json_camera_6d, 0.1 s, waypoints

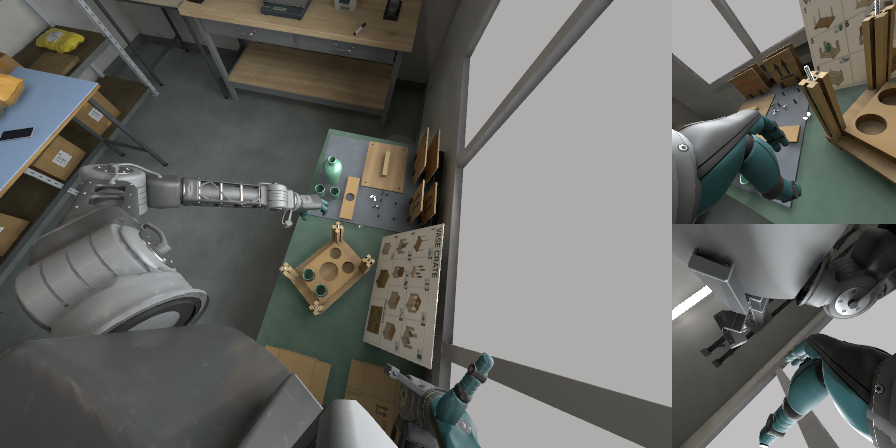R 181 207 249, 33 -83 -45, -31 35 -88, 96, tips 15 -12 123, 21 106 124, 4 106 125, -13 107 122. L -84 -36 882, 1 37 93, -91 38 -15, 57, tips 15 -11 124, 24 -83 126, 7 -83 125, -10 -40 66. Base. Head 45 69. Camera 943, 0 -36 -93
{"right": {"position": [0.181, 0.207, 0.249], "rotation": [-0.892, -0.427, 0.148, -0.314, 0.349, -0.883], "gripper": 0.096, "thumb": [0.015, -0.012, 0.123], "index": [0.021, 0.106, 0.124], "middle": [0.004, 0.106, 0.125], "ring": [-0.013, 0.107, 0.122]}, "left": {"position": [-0.084, -0.036, 0.882], "rotation": [0.409, 0.848, -0.336, -0.912, 0.383, -0.146], "gripper": 0.057, "thumb": [0.015, -0.011, 0.124], "index": [0.024, -0.083, 0.126], "middle": [0.007, -0.083, 0.125], "ring": [-0.010, -0.040, 0.066]}, "base": [0.000, 0.000, 0.000], "head": [0.784, 1.200]}

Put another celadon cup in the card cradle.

{"right": {"position": [0.181, 0.207, 0.249], "rotation": [-0.892, -0.427, 0.146, -0.307, 0.338, -0.890], "gripper": 0.096, "thumb": [0.015, -0.012, 0.123], "index": [0.021, 0.106, 0.124], "middle": [0.004, 0.106, 0.125], "ring": [-0.013, 0.107, 0.122]}, "left": {"position": [-0.083, -0.078, 0.901], "rotation": [0.758, 0.610, -0.233, -0.653, 0.707, -0.273], "gripper": 0.057, "thumb": [0.015, -0.011, 0.124], "index": [0.024, -0.083, 0.126], "middle": [0.007, -0.083, 0.125], "ring": [-0.010, -0.041, 0.066]}, "base": [0.000, 0.000, 0.000], "head": [0.765, 1.198]}
